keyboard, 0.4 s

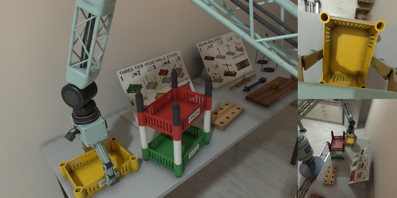R -248 660 668, 0 100 0, -60 0 80, 176. Base. Camera 683, -4 48 88, 100 9 0

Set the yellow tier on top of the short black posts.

> x40
